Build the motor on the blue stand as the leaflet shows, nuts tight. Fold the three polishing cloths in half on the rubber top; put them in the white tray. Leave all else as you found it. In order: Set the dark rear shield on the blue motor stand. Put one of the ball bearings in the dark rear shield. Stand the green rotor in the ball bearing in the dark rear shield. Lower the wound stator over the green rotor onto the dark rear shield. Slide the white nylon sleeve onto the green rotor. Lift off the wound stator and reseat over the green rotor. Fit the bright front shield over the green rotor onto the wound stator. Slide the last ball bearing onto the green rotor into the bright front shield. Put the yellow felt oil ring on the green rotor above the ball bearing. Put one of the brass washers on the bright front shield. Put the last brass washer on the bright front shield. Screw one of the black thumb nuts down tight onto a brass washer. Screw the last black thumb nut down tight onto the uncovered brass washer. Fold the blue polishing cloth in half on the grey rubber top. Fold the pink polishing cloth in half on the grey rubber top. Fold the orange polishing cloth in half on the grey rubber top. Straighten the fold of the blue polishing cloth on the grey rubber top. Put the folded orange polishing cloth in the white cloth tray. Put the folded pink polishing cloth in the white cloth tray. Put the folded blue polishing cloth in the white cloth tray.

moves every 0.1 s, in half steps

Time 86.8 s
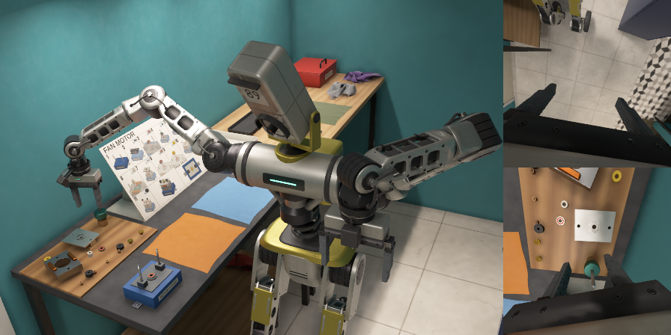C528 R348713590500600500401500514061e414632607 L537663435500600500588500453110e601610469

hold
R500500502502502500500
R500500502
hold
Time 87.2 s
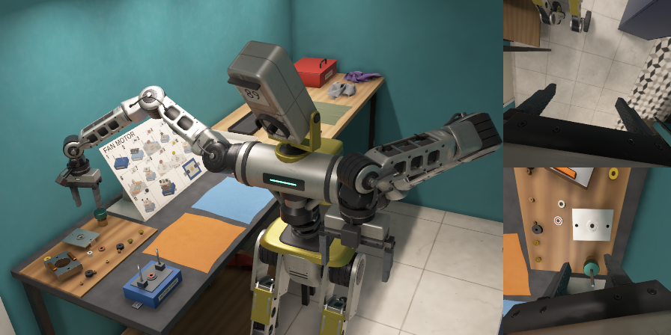C528 R348713591500600500401500517061e413632607 L537663435500600500588500453110e601610469

hold
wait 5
R503502510
R504506524
R507510539
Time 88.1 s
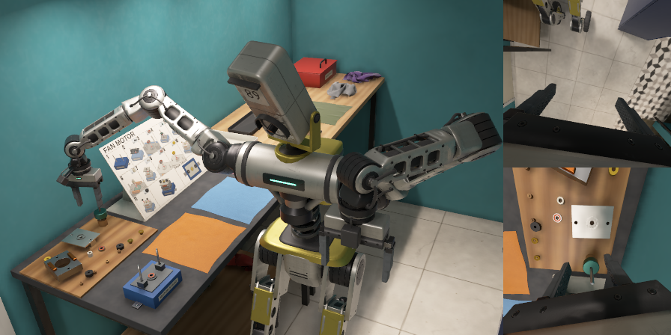C528 R349714593500600500401500517061e414632607 L537663435500600500588500453110e601610469

R508514547498500500497
R508524545
R507534537
R504540522
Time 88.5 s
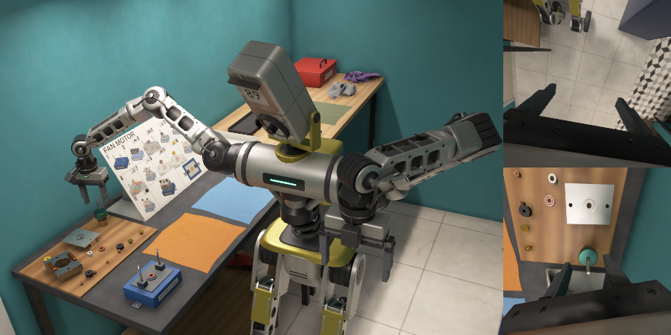C528 R350718602500600499401500517058e415634610 L537662435500600500588500453110e601610469

R501540510
R500536502
R500532500500500500497
R500526500
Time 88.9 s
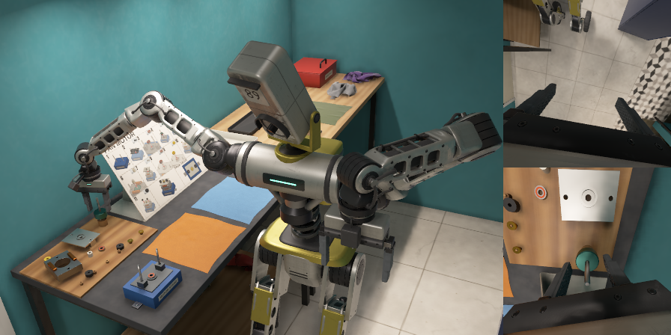C528 R350727604500600499401500516058e413637610 L537663435500600500588500453110e601610469

R500520500500500500497
R500514500
R500508500
hold
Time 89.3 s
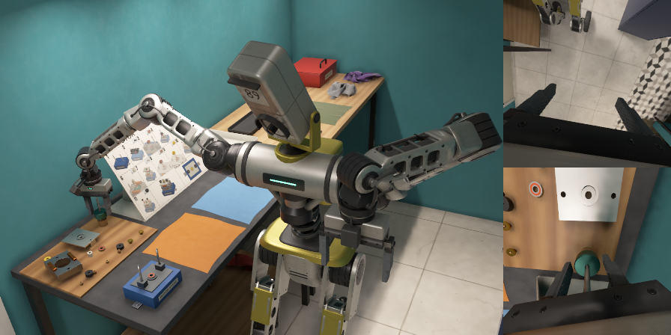C528 R350730604500600499401500516055e412639609 L537663435500600500588500453110e601610469

hold
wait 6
R500500500500500500492
hold
R500500500500500500492
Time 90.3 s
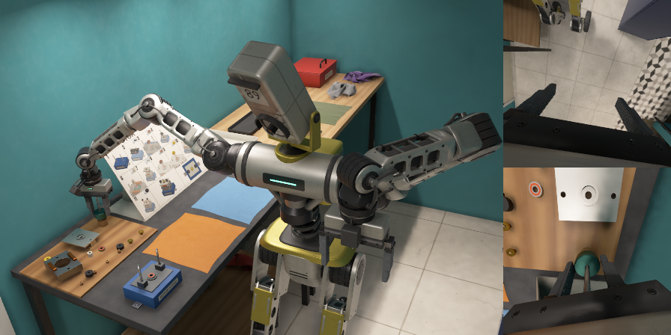C528 R350730604500600499401500516047e412639609 L537663435500600500588500453110e601610469

hold
R500500500500500500492
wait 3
R500494500
R500488500
R500480502
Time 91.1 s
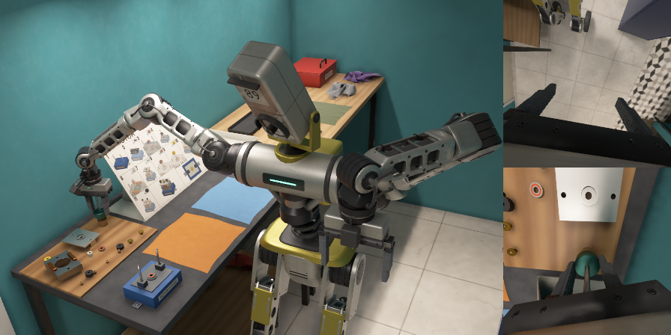C528 R350730604500600499401500516042e412638609 L537662435500600500588500453110e601610469

R500472500
R500462500
R500458498
R503454490
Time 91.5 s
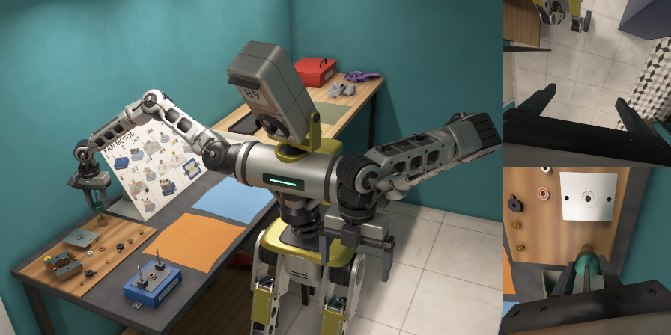C528 R350722604500600499401500516042e415635610 L537662435500600500588500453110e601610469

R504452480
R506448470
R513452459500502500500
R522464448500506500500e514474499
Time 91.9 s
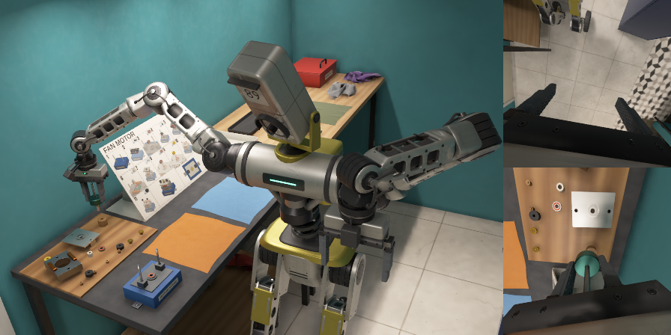C528 R352712598500600500401500517042e418629609 L537662435500600500588500453110e601610469

R531480434500510500500e512476497
R538492425500512500500
R543498419500512500500
R545500415498512500500
